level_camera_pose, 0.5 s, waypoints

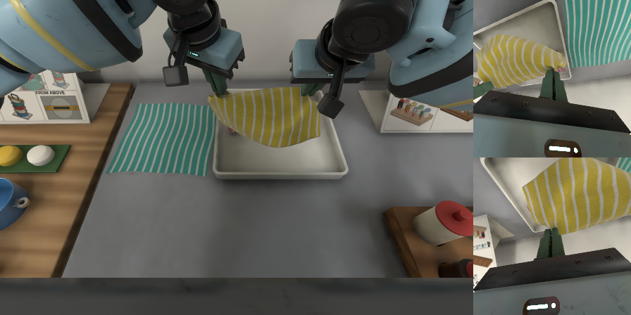R 141 277 358, 0 88 48, -100 0 -1, 3. L -34 270 358, 15 95 28, -86 -1 51, 2. Base. Head 0 55. Camera 486, 0 82 57, 100 0 0
R535569339500588548400500499003 L492567340515595528414499551002 B500500500 E500500

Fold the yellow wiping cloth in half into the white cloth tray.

R525569340500588547400500499003 L481568340507591541402499520003
